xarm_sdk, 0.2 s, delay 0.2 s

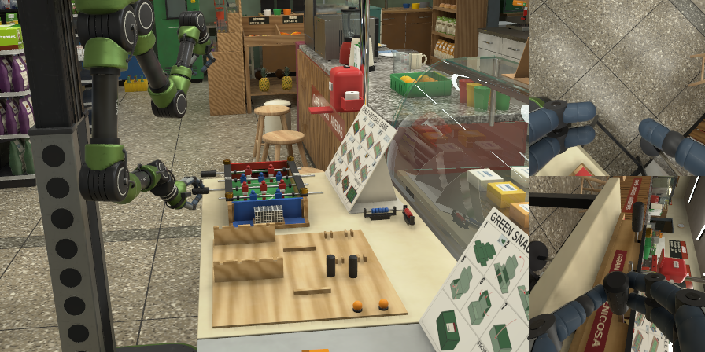R 257 147 866, 55 81 -21, -1 26 96, 15, tips 0 -16 145, 12 16 146, -12 16 146. L 266 706 1169, -22 26 -94, 76 65 0, 36, tips 0 27 129, 12 -26 130, -12 -26 131. Base. Camera 340 -1879 1559, 6 95 -31, 100 -8 -4
right.set_servo_cartesian([257.2, 146.6, 866.0, 102.5, 9.1, 147.7])
right.set_gripper_position(101)
right.move_thumb(0.0, -16.3, 144.9)
right.move_index(11.5, 15.9, 146.4)
right.move_middle(-11.5, 15.5, 146.5)
left.set_servo_cartesian([265.9, 705.6, 1168.6, 179.8, -19.8, 130.6])
left.set_gripper_position(244)
left.move_thumb(0.0, 27.4, 129.2)
left.move_index(11.5, -25.8, 130.4)
left.move_middle(-11.5, -25.8, 130.7)
base.move(0.0, 0.0, 0.0)

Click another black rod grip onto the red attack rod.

right.set_servo_cartesian([268.4, 146.8, 866.2, 102.5, 9.1, 147.8])
right.set_gripper_position(2)
right.move_thumb(0.0, -5.0, 140.7)
right.move_index(11.5, 5.4, 142.3)
right.move_middle(-11.5, 3.9, 141.8)
left.set_servo_cartesian([265.8, 705.8, 1168.3, 179.8, -19.8, 130.6])
left.set_gripper_position(241)
left.move_thumb(0.0, 27.5, 129.1)
left.move_index(11.5, -25.9, 130.3)
left.move_middle(-11.5, -25.8, 130.0)
base.move(0.1, 0.0, 0.0)
